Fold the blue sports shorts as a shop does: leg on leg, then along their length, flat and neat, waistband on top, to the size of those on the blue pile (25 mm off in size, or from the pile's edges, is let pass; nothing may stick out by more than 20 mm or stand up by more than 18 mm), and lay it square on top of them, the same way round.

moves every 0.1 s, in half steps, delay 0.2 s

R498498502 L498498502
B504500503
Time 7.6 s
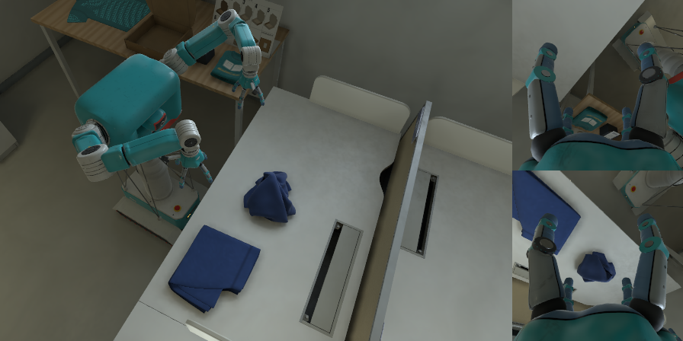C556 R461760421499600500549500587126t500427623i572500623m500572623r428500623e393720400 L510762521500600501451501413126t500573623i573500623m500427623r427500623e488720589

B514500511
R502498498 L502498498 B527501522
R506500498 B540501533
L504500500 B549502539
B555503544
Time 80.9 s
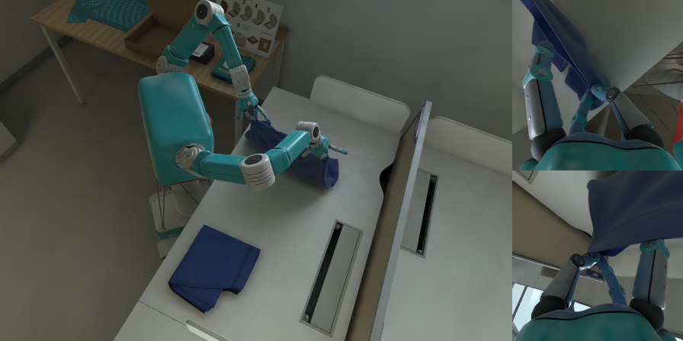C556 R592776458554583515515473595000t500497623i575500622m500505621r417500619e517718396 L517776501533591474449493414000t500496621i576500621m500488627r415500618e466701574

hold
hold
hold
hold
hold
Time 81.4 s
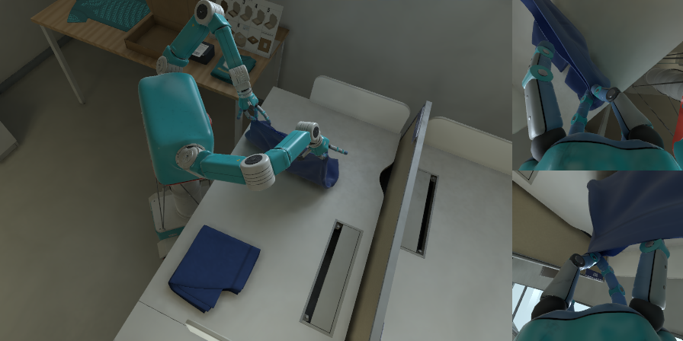C556 R592776458554583515515473595000t500497623i575500622m500505621r417500619e517718396 L517776501533591474449493414000t500496621i576500621m500488627r415500618e466701574

hold
hold
hold
hold
hold
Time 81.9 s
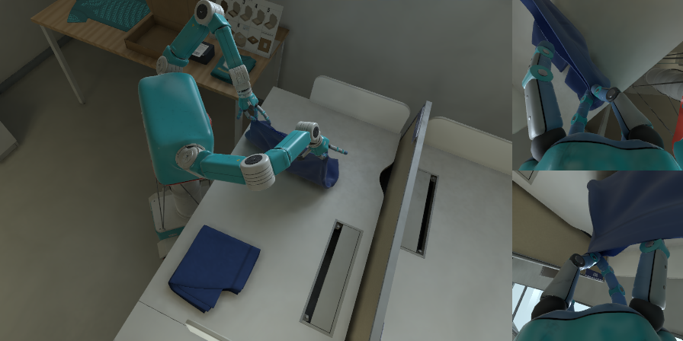C556 R592776458554583515515473595000t500497623i575500622m500505621r417500619e517718396 L517776501533591474449493414000t500496621i576500621m500488627r415500618e466701574

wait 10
Lm500549446
hold
hold
hold
hold
hold
hold
hold
hold
hold
R502492504500500498500 L502490506
R505484510502500496500 L505484512
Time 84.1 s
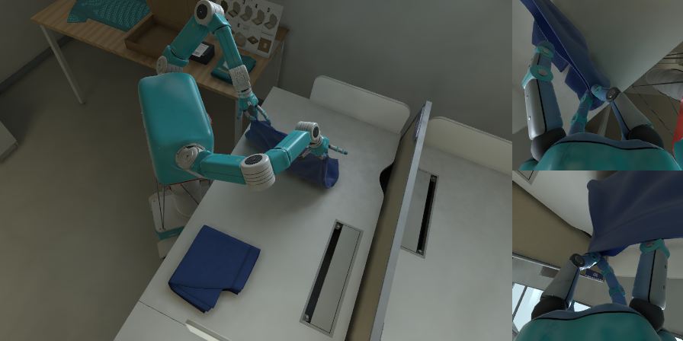C556 R592776458554583515515473595000t500497623i575500622m500505621r417500619e517718396 L517776501533591474449493414000t500496621i576500621m500488627r415500618e466701574

R509476519502500494500 L509476519500498498500
R513470525502498494500 L511468523
R514464529502498492500 L513464527502500498500
R516462529503498490500 L516462531504500498500
R516462531505498490500 L516460533
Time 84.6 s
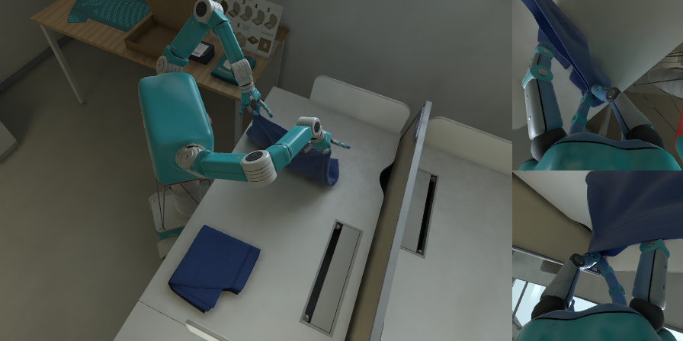C556 R595771463557580517513471595000t500497623i575500622m500505621r417500619e517717398 L519771505534590474450494414000t500496621i576500621m500488627r415500618e465701578

R516462531505498490500 L516460531502498498500
R516462531503498490500 L516460531502498498500
R516460531503498490500 L514460531504500498500
R518460531503498490500 L514460533504500498500
R518462531503498490500 L516460533502498498500e487496511
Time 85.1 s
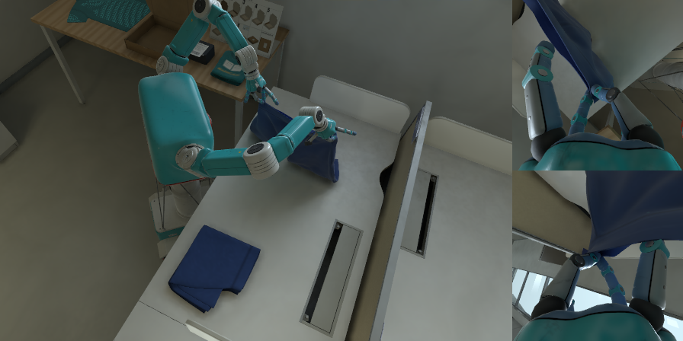C556 R600760473564574521509466594000t500497623i575500622m500505621r417500619e519714406 L525760515536591477451498413000t500496621i576500621m500488627r415500618e463701585

R516462529505498490500 L516460531502498496500
R514460529505500488500 L514460529504500494500
R516462531505500488500 L514460531504498494500
R516462533507500488500 L514460535504498494500
R516462531507500488500e500490528 L514460533504498494500
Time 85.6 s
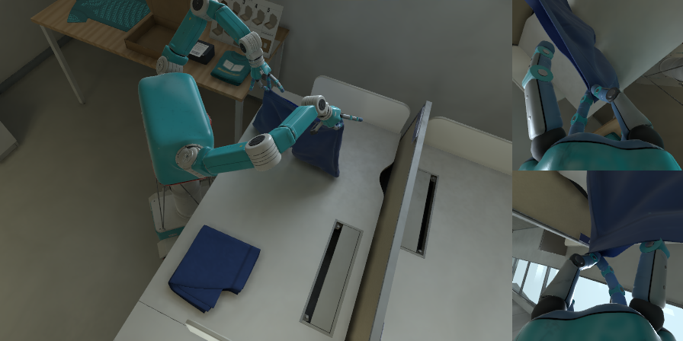C556 R605750482571566524505462592000t500497623i575500622m500505621r417500619e521713413 L530750524539590480452502412000t500496621i576500621m500488627r415500618e460701588

R516460529507500488500e494482536 L514460531504498494500
R516460531507500488500e490480539 L514460533504498492500
R516460531505500488500e492482540 L514460533504500492500
R516460529505500490500e494486538 L514458531504498494500
R516460529507500490500e496490536 L514458529502498494500
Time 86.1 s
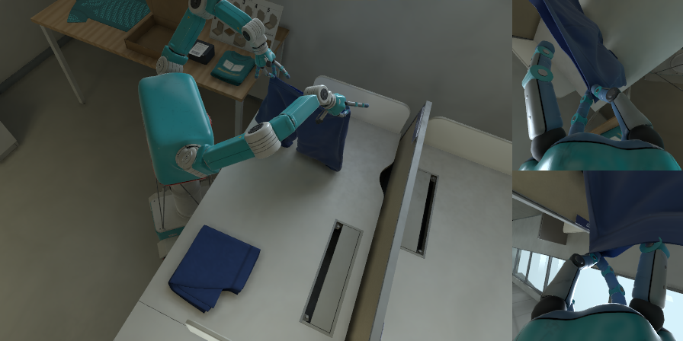C556 R610740491577558528501456590000t500497623i575500622m500505621r417500619e520709423 L535740533544588484453508412000t500496621i576500621m500488627r415500618e458701590

R516460529507500488500e498494534 L512458531504498494500
R515458527509500488500e498496532 L512458531504498492500
R515458525511500491500e494494534 L512456529502498492500
R517458525515502491500e494494536 L512454529502500494500
R515456527517502491500e496496534 L512454529502500494500
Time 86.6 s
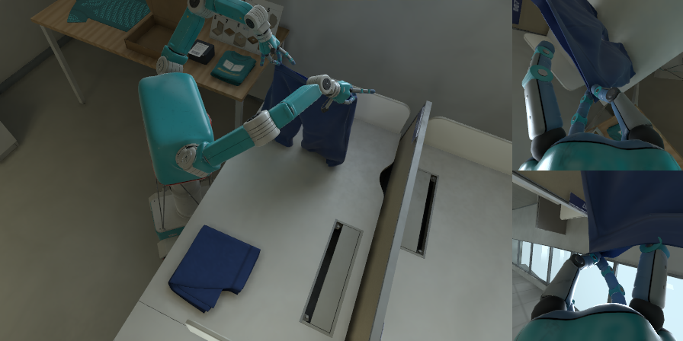C556 R615729499581549532497449586000t500497623i575500622m500505621r417500619e518707433 L540729541549586487455513412000t500496621i576500621m500488627r415500618e457700591

R515456525516502493500e498500532 L513454527502498492500
R515456523516502493500e500502530 L511454525502498492500
R513456523519500491500e502504528 L511454525502500494500
R513460521516500493500e503508526 L509456523502500494500
R511464519512502495500e507510524 L509460521502498494500
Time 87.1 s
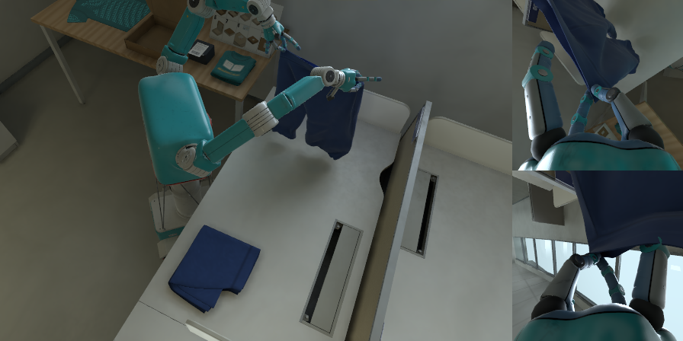C556 R619718507585537537495435576000t500497623i575500622m500505621r417500619e518707441 L544718549554584489456517412000t500496621i576500621m500488627r415500618e457700589

R507470514510502495500e505510518 L505468514
R503476510508500494500 L501476510500500496500
R502486504 L500486506
hold
hold
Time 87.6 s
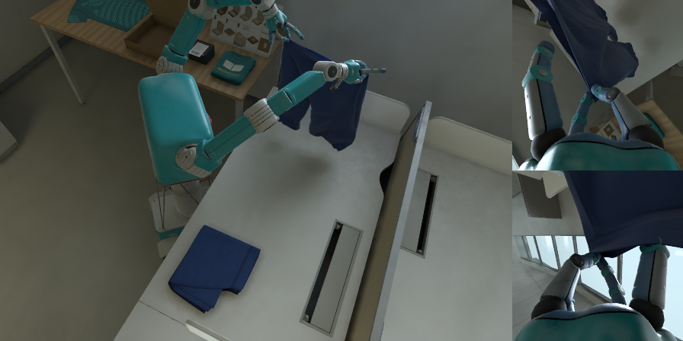C556 R622711511586531540493429570000t500497623i575500622m500505621r417500619e519709446 L546711553557582490457519412000t500496621i576500621m500488627r415500618e458700588

hold
hold
hold
hold
hold
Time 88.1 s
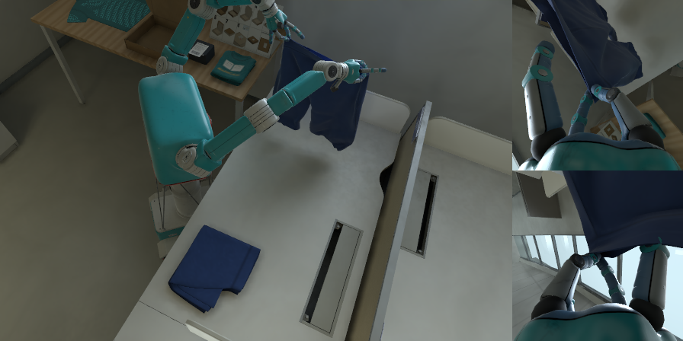C556 R622711511586531540493429570000t500497623i575500622m500505621r417500619e519709446 L547711553557582490457519412000t500496621i576500621m500488627r415500618e458700588

hold
hold
hold
hold
hold
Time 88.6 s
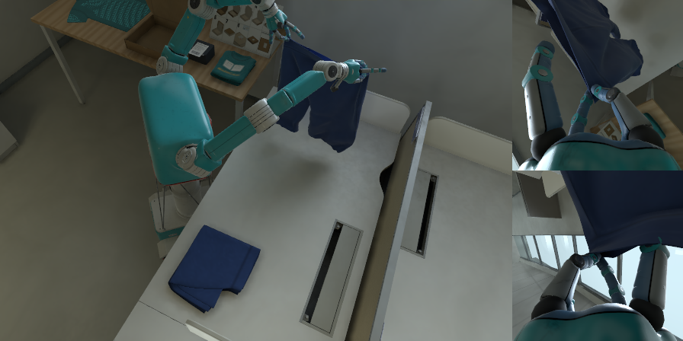C556 R622711511586531540493429570000t500497623i575500622m500505621r417500619e519709446 L547711553557582490457519412000t500496621i576500621m500488627r415500618e458700588

hold
hold
hold
hold
hold
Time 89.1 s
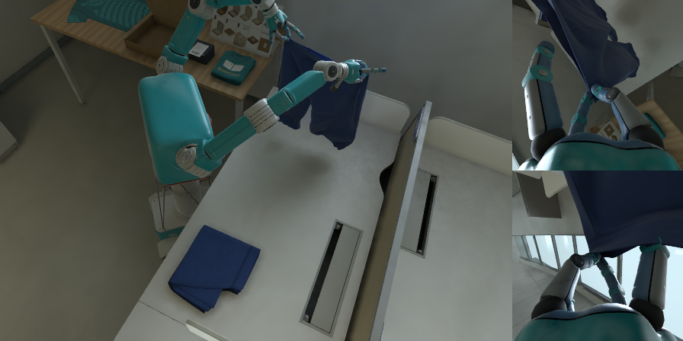C556 R622711511586531540493429570000t500497623i575500622m500505621r417500619e519709446 L547711553557582490457519412000t500496621i576500621m500488627r415500618e458700588

hold
hold
hold
hold
hold
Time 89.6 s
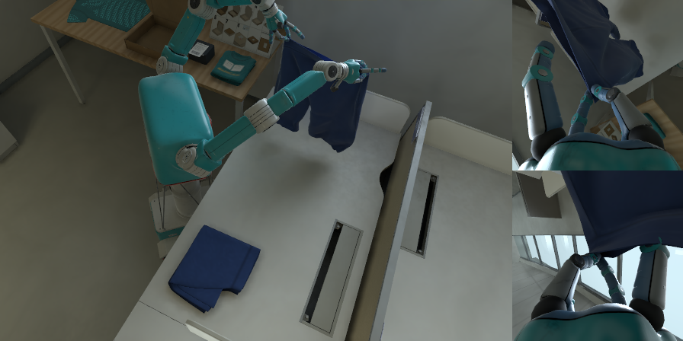C556 R622711511586531540493429570000t500497623i575500622m500505621r417500619e519709446 L547711553557582490457519412000t500496621i576500621m500488627r415500618e458700588

hold
hold
hold
hold
hold
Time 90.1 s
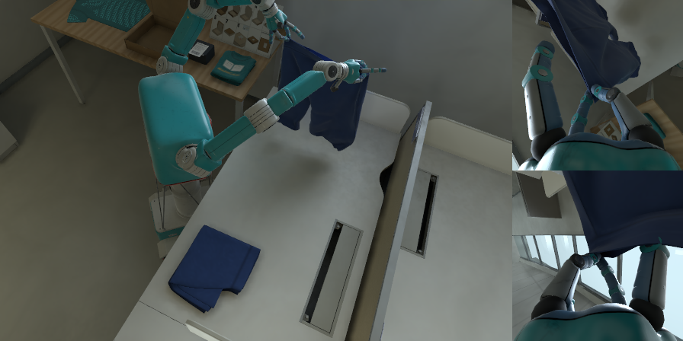C556 R622711511586531540493429570000t500497623i575500622m500505621r417500619e519709446 L547711553557582490457519412000t500496621i576500621m500489627r415500618e458700588

hold
hold
hold
hold
hold
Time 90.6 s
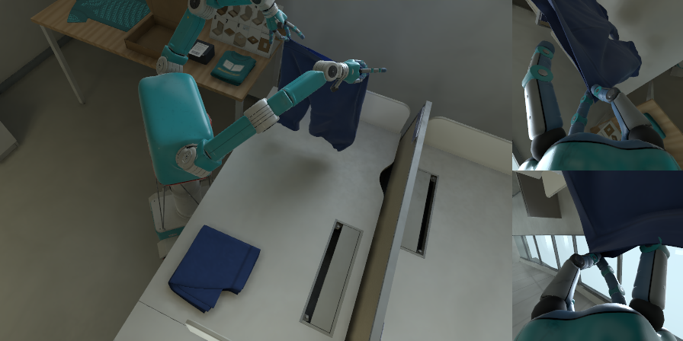C556 R622711511586531540493429570000t500497623i575500622m500505621r417500619e519709446 L547711553557582490457519412000t500496621i576500621m500489627r415500618e458700588

hold
hold
hold
hold
hold
hold
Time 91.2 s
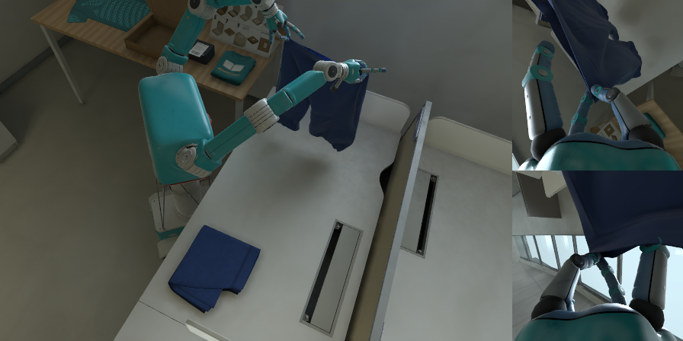C556 R622711511586531540493429570000t500497623i575500622m500505621r417500619e519709446 L547711553557582490457519412000t500496621i576500621m500489627r415500618e458700588

hold
hold
hold
hold
hold
hold
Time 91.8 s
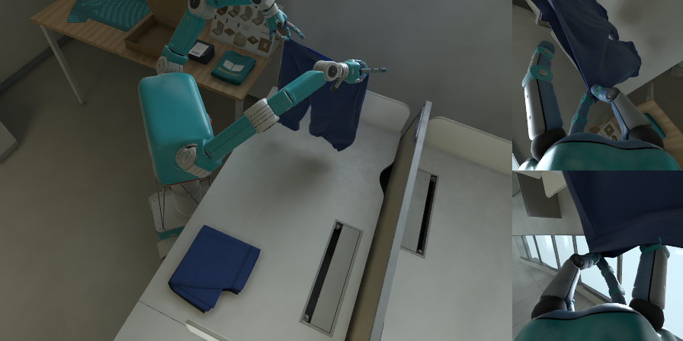C556 R622711511586531540493429570000t500497623i575500622m500505621r417500619e519709446 L547711553557582490457519412000t500496621i576500621m500489627r415500618e458700588

hold
hold
hold
Lt500473473
hold
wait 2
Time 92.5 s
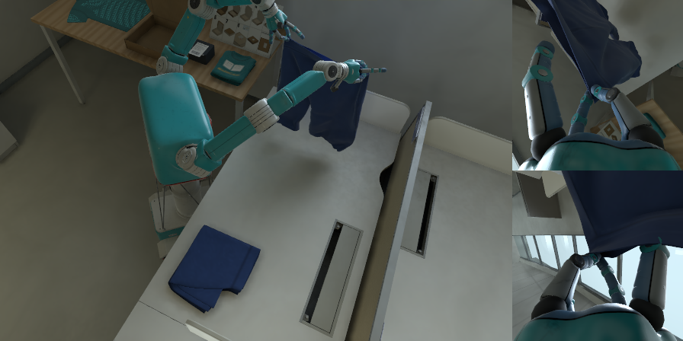C556 R622711511586531540493429570000t500497623i575500622m500505621r417500619e519709446 L547711553557582490457519412000t500496621i576500621m500489627r415500618e458700588

hold
hold
hold
hold
hold
hold
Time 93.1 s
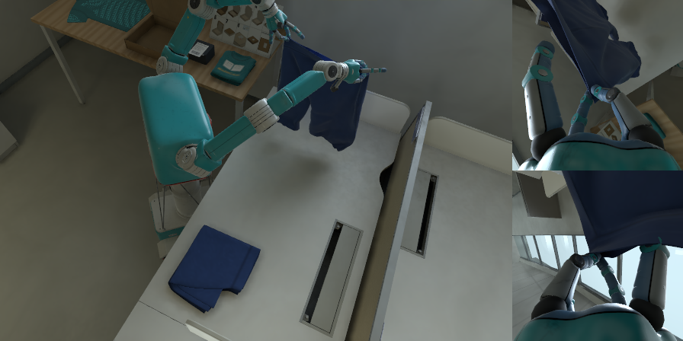C556 R622711511586531540493429570000t500497623i575500622m500505621r417500619e519709446 L547711553557582490457519412000t500496621i576500621m500488627r415500618e458700588

hold
hold
hold
R498506498498500500500 L496506498
R498520498494500502500 L496520498502500502500
R496534496490498503500 L494534498502500504500
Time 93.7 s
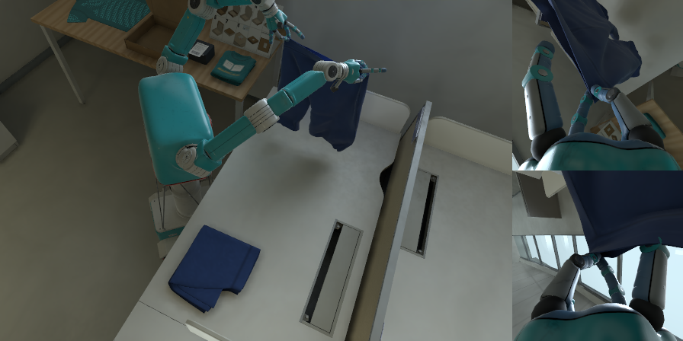C556 R622712511586531540493429570000t500497623i575500622m500505621r417500619e519709446 L547712553557582490457519412000t500496621i576500621m500488627r415500618e458700588

R494542492488496505500 L492544492502500506500
R491546483484496505500 L489548483500500506500
R487548473480498505500 L483548475496500508500
R478544465478498505500 L478544467494502508500e498500506
R473538454478498505500 L472540458494504508500
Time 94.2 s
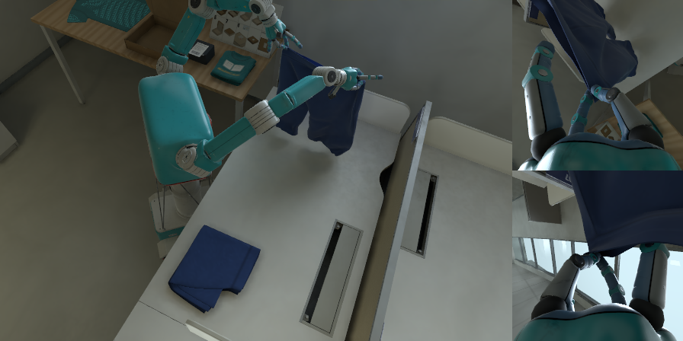C556 R621722509584538538494436577000t500497623i575500622m500505621r417500619e519708443 L546722551553584491456518412000t500496621i576500621m500488627r415500618e458701591

R471532448480498507500 L467532450494502508500
R471526448481498509500 L467528450496502508500
R471522446483498509500e493494448 L467522446496502508500
R469518442485498511500e500502436 L465518444496502508500
R467516442487498511500e502508432 L465516442496502508500
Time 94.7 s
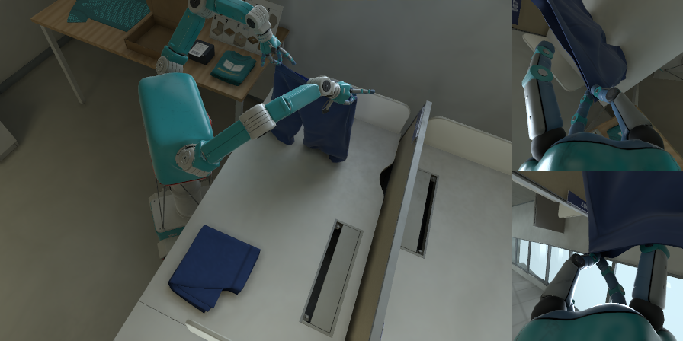C556 R613734496580552531497453588000t500497623i575500622m500505621r417500619e515703431 L538734538547587485453510412000t500496621i576500621m500488627r415500618e458701591

R467516444487498509500e502512434 L463516444496502508500
R469518444489500509500e499514440 L465518444496502508500
R471518446491500512500e499516444 L467522446496502506500
R471524446491500512500e495512450 L467526448496502506500
R471526448491502512500e491508455 L467526448494502506500
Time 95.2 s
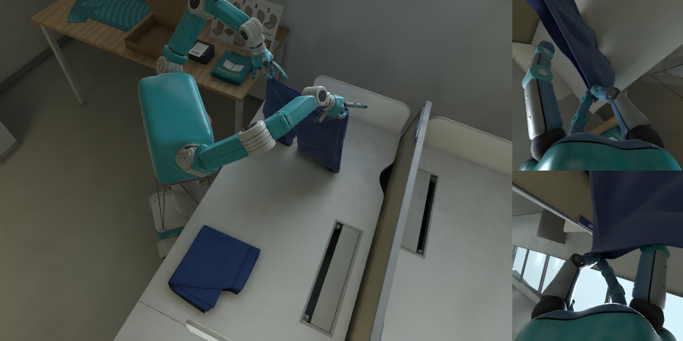C556 R606740482575561526500461592000t500497623i575500622m500505621r417500619e515705417 L530740525541589481452503412000t500496621i576500621m500488627r415500618e458699587

R471528452493502512500e492512458 L469528450494502506500
R475530454495502512500e498522456 L471534452496502504500
R474538456495502514500 L474538456498502504500
R474540458495502512500 L476540459498502504500
R478536463497502510500 L476538463496502504500
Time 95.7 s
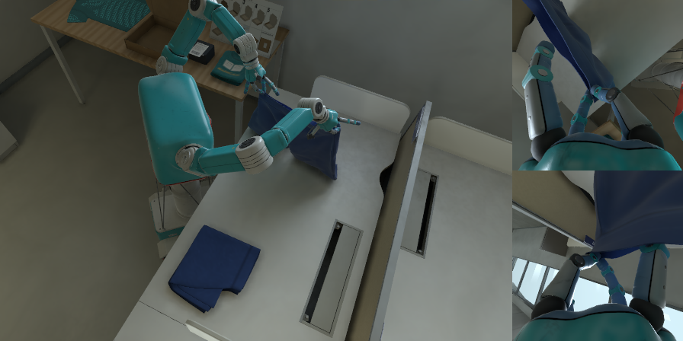C556 R598750467567572520506468595000t500497623i575500622m500505621r417500619e513711402 L522750510536590476450497413000t500496621i576500621m500488627r415500618e460698580

R482534469497502510500 L480536469496500504500
R485530477498502508500 L485530477498500504500
R489520483498502506500 L489522485e503498486
R492508492e504510492 L492510492
hold
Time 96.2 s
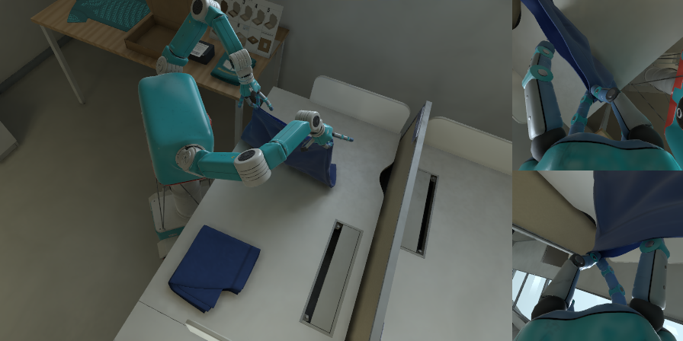C556 R593760459560578517510471595000t500497623i575500622m500505621r417500619e512713396 L517760501533591474450493414000t500495621i576500621m500488627r415500618e463698576

hold
hold
R498496500
hold
hold
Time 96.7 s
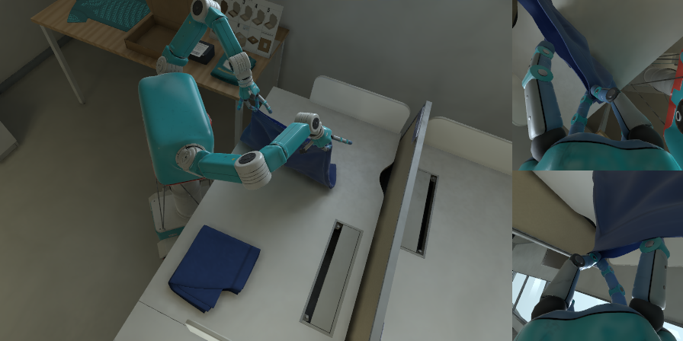C556 R592761458560579516511472595000t500497623i575500622m500505621r417500619e513715395 L517761501533591474450493414000t500495621i576500621m500488627r415500618e462698576

hold
hold
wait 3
R500496502 L498496502 B500500499
B500500498
R498496504 L498498502t500474474 B500500495
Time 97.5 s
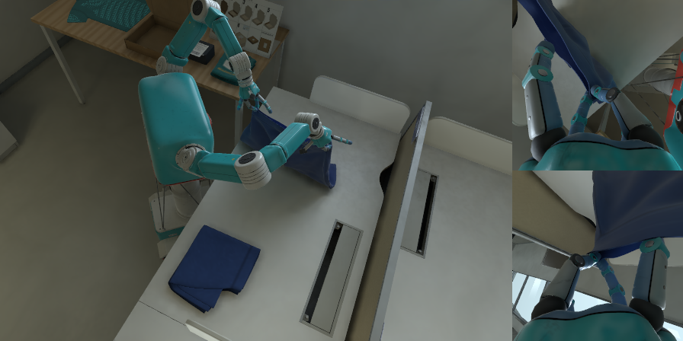C556 R592761458560579516511472595000t500497623i575500622m500505621r417500619e513714395 L517761501533591474450493414000t500495620i576500621m500488627r415500618e462698576

R498496504 L498498502 B500500493
R498496504500498500500 L496496502500498500500 B500500491
R500496506 L496496504 B500500490
R501496512500498500500 L496496506500498500500 B500499489
R503496516500496500500 L498498508500496500500 B500499488
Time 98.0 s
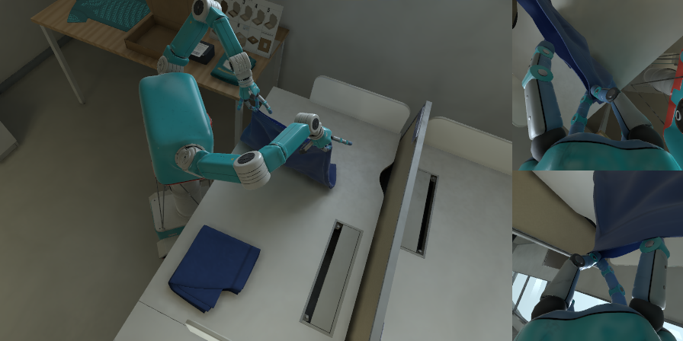C556 R592761457560579516512472595000t500497623i575500622m500505621r417500619e511714395 L517761500532591473449493414000t500495620i576500621m500488627r415500618e464698576

R503496518500496500500 L497498510500496500500 B500498487
R503498520500496500500 L495496510500496500500 B500498486
R505498524500494500500 L497496512500496500500 B500497485
R504496528500494500500 L497496514500494500500 B500497483
R506496528500494500500 L497496516500494500500 B500496482
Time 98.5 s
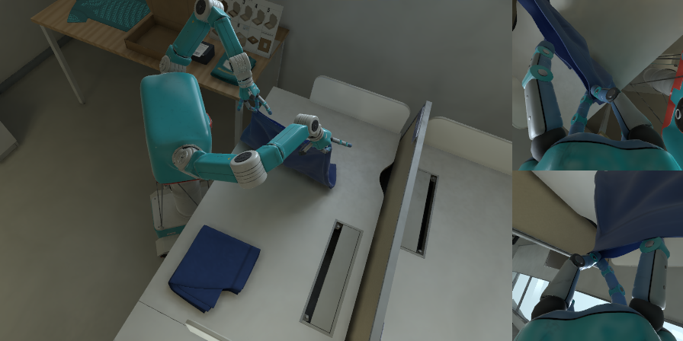C556 R591761455560579515513472595000t500497623i575500622m500505621r417500619e509714395 L517761499532591473448493415000t500495620i576500621m500488627r415500618e466698576

R506496530500494498500 L495496516500494500500 B500495482
R508496535500494498500 L497498516500494500500 B500494482
R508496537500494500500 L497496518500494500500 B500493480
R508498537500492500500 L497496520500492500500 B499493480
R510496541500492500500 L497498520500492500500 B499492480
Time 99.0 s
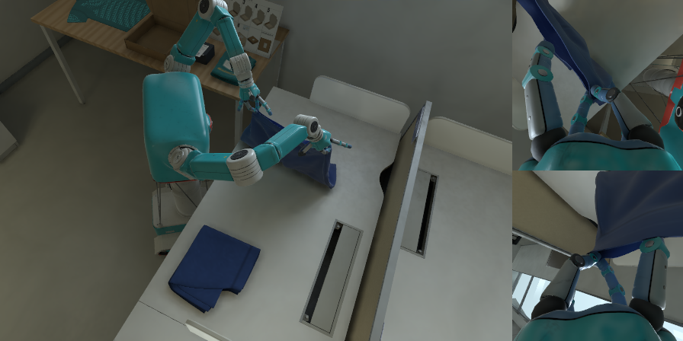C556 R591761454560579514514472595000t500497623i575500622m500505621r417500619e506713397 L517761498531591472447493416000t500495620i576500621m500488627r415500618e470697578

R508494542500492500500 L495496520500492500500 B499491477
R510496541500492500500 L497496520500492500500 B499490478
R512498543500490500500 L497498522500492500500 B499489477
R509496545500490498500 L495498522500492500500 B498488477
R509496547500492498500 L495496524500490500500e481492511 B498487477
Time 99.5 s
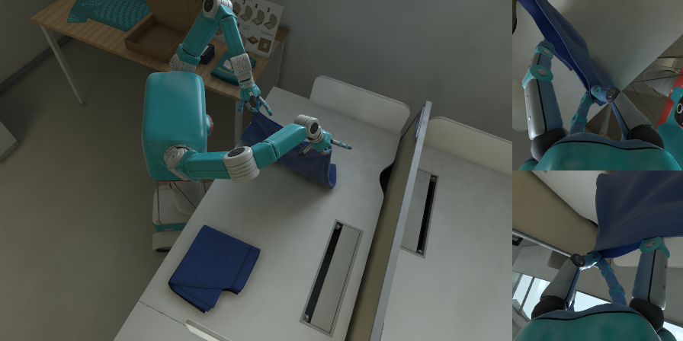C556 R591761453560579514515472595000t500497623i575500622m500505621r417500619e504714399 L517761498531591472446493416000t500495620i576500621m500488627r415500618e474696579

R509494547500492500500 L495496524500490500500 B498486474
R512496543500490500500 L497496522500492500500 B498485477
R513500549500490500500 L499498524500492500500 B498484476
R511496549500490500500e518502535 L495496526500490500500 B498483476
R509494549500490498500 L495496526500490500500 B498482477
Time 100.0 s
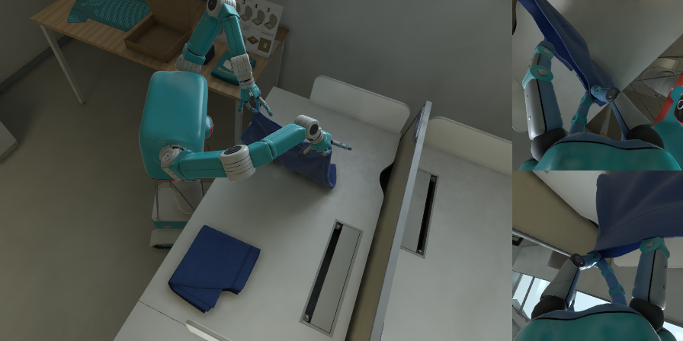C556 R591761452560579514515472595000t500497623i575500622m500505621r417500619e501715402 L518761498531591472446493416000t500495620i576500621m500488627r415500618e478695580

R509494551500490498500 L495496526500490500500 B497481477
R511498549500490500500 L495498524502490500500 B497480478
R509498547500490500500 L495498524500490500500 B497479474
R510494543500492500500 L497496520500492500500 B497478477
R511496549500492500500 L497496524500492500500 B497477478
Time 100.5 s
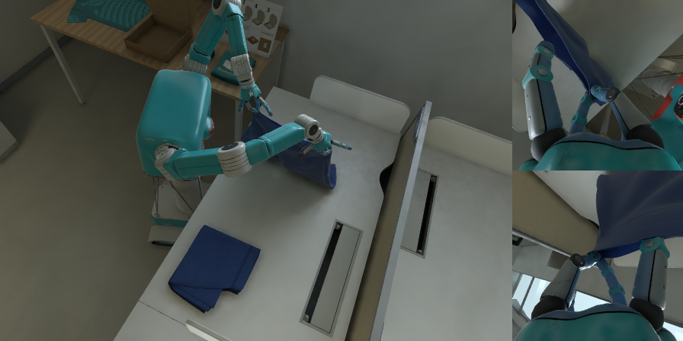C556 R591761452560579514515472595000t500497623i575500622m500505621r417500619e497717406 L518761498531591472446493416000t500495620i576500621m500488627r415500618e484694581

R509496549500490498500 L495496526500490500500 B497476479
R509498547500490498500 L493496524500490500500 B497475480
R510496543500492500500 L495498522500492500500 B497474480
R510496543500492500500 L497498522500492500500 B497473482
R510496543500492500500 L495496522500492500500 B496472483
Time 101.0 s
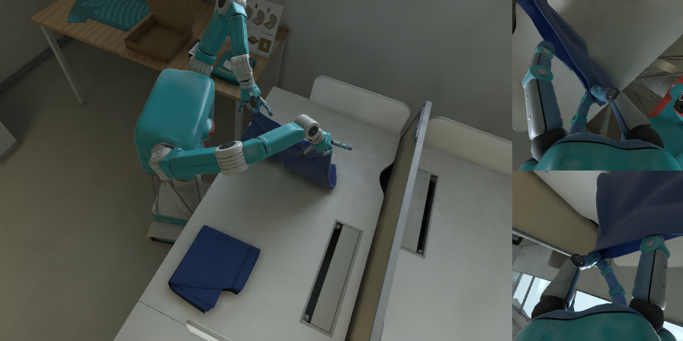C556 R592761452560579514515472595000t500497623i575500622m500505621r417500619e496720410 L518761498531591472446493416000t500495620i576500621m500488627r415500618e490694582

R508496541500492500500 L493496520500492498500 B496471484
R504494536500492498500 L493496518500494498500 B496470480
R506498528500494498500 L497498514500494500500 B496469484
R508500533500494500500 L497498516500494502500 B496469485
R504494532500494500500 L495496518500494500500 B496468486
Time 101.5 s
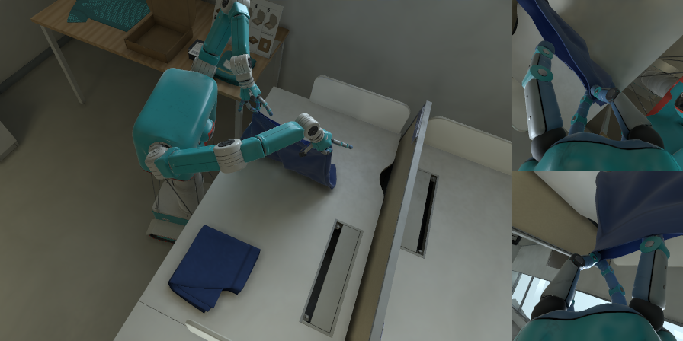C556 R592761453560579514514472595000t500497623i575500622m500505621r417500619e495723414 L518761498532591472447493416000t500495620i576500621m500488627r415500618e493693582

R502494530500494500500 L495496516500494500500 B496467489
R504496528500494498500 L495496514500494500500 B495466490
R505498526500494498500 L495496512500494500500 B495466492
R503496520 L495496512e490496503 B495466490
R501496512500498500500 L498498506502498500500e490496501 B495465492
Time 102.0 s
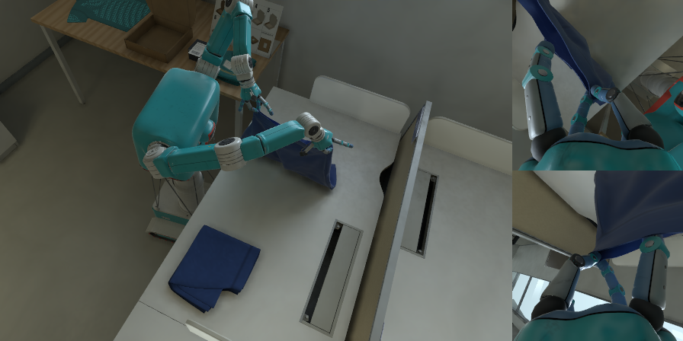C556 R593761455560579515513472595000t500497623i575500622m500505621r417500619e494725418 L518761499532591473448493415000t500495620i576500621m500488627r415500618e496693583

R499496514500498500500 L496498506500498500500e496500502 B496465493
R499496514500496500500 L496496506500498500500 B496464495
R503496514 L498496508500496500500
R503496518500496500500 L497496510
R499494514 L496496508
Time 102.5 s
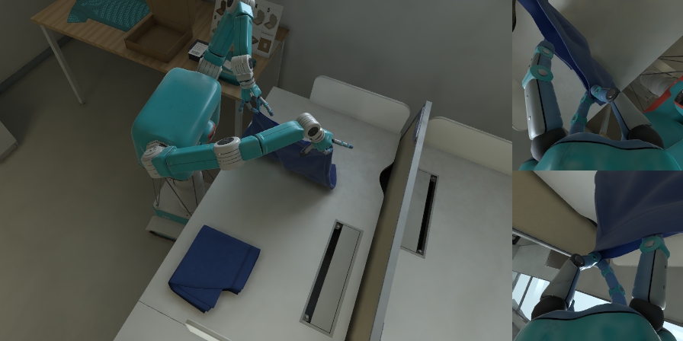C556 R593761455560579516513472595000t500497623i575500622m500505621r417500619e494727420 L518761499532591473448493415000t500495620i576500621m500488627r415500618e496693583

hold
R498498496
hold
R498496498
hold
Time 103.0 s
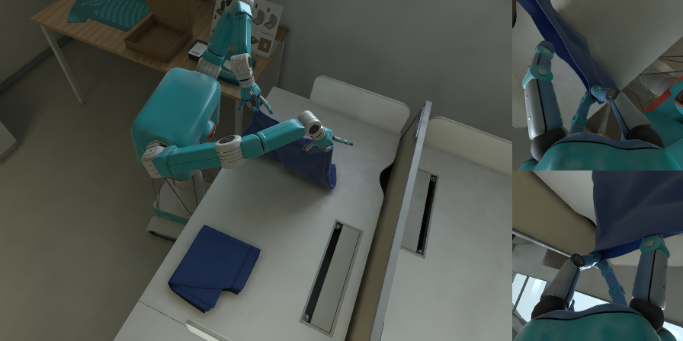C556 R593761457559579517511472595000t500497623i575500622m500505621r417500619e495727421 L518761500532591474449493414000t500495620i576500621m500488627r415500618e496693584

hold
B500500500
hold
R500500500 L502498500
R491494489500502500500 L494496494500502500500
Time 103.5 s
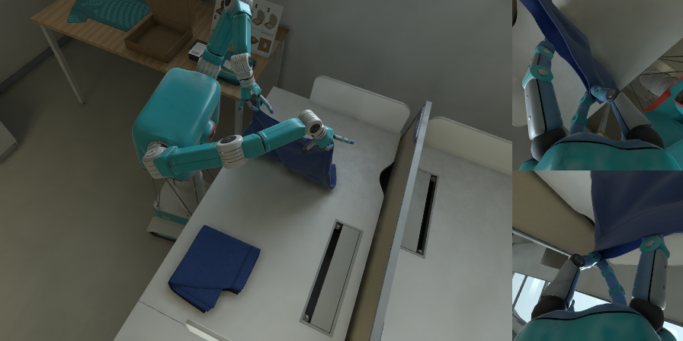C556 R595761460559579518509471595000t500497623i575500622m500505621r417500619e497727421 L519761501533591474451493413000t500495620i576500621m500488627r415500618e496693584

hold
R500496502 L498498502
R504500506500498500500 L502498504
R500498506 L498496504500498500500
hold
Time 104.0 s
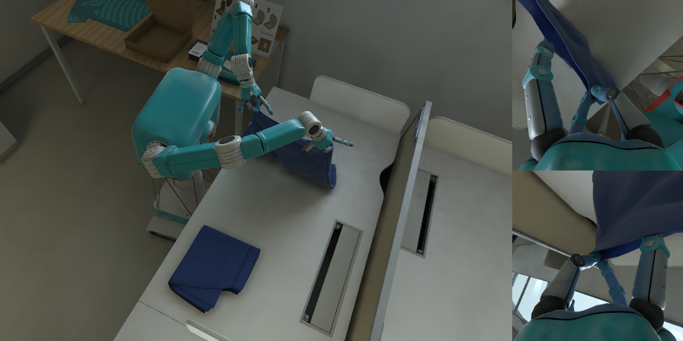C556 R593761456559579516512472595000t500497623i575500622m500505621r417500619e495727420 L518761500531591473448493415000t500495620i576500621m500488627r415500618e496693584

R498494504
L500498502
hold
R498496502
hold
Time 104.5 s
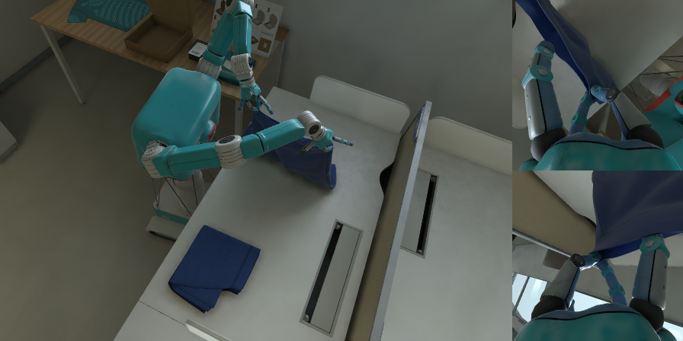C556 R593761457559579516512471595000t500497623i575500622m500505621r417500619e495727421 L518761500532591474449493414000t500495620i576500621m500488627r415500618e496693584

hold
hold
hold
hold
hold
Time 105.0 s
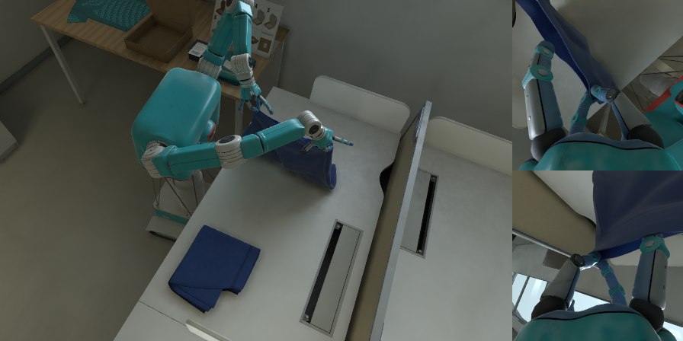C556 R593761457559579516512471595000t500497623i575500622m500505621r417500619e495727421 L518761500532591474449493414000t500495620i576500621m500488627r415500618e496693584

hold
hold
hold
hold
hold
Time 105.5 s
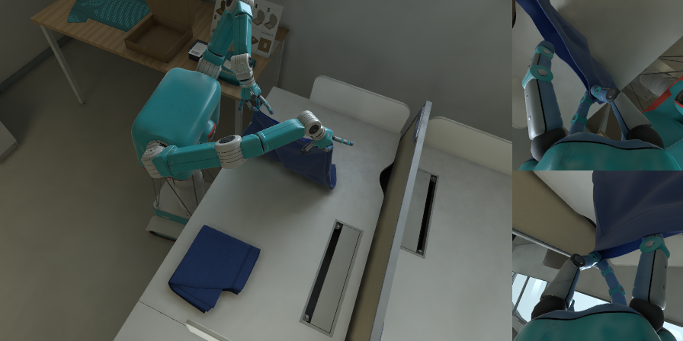C556 R593761457559579516512471595000t500497623i575500622m500505621r417500619e495727421 L518761500532591474449493414000t500495620i576500621m500488627r415500618e496693584

Le512506503
Le534520506
Le550530507
Le554534505
Le552536501
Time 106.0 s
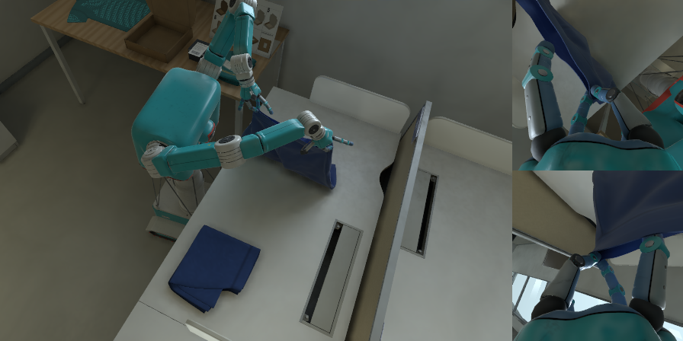C556 R593761457559579516512471595000t500497623i575500622m500505621r417500619e495727421 L518761500532591474449493414000t500495620i576500621m500488627r415500618e502697585

L496498502e552538499
Le550538497
Le548540493
Le549542489
Le547544487
